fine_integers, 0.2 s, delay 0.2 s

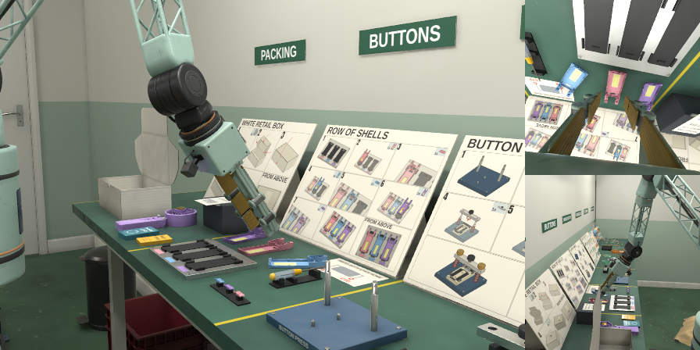R 564 -572 869, 55 4 -83, -7 100 0, 60. Camera -4 -1573 1142, 49 86 -15, 87 -50 0
56439,-57161,86947,-855,25556,256,6030

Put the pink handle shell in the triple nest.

56543,-56998,86743,-649,25585,169,6029
